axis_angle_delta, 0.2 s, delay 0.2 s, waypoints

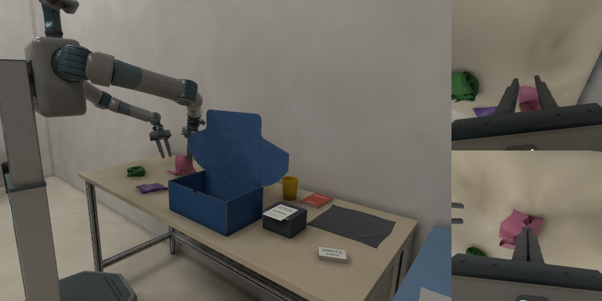R 679 -4 103, -3 20 -98, 14 -97 -21, 3. L 649 221 70, 0 -53 -85, 100 0 0, 39. Base. Camera -204 -1446 528, 61 76 -23, 78 -62 0

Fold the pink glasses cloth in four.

right position: 0.2 -1.0 -0.1; rotation: -0.44 -0.26 0.86 2.5; gripper: 0.1
left position: 0.2 -1.1 0.2; rotation: 0.47 0.14 0.87 6.2
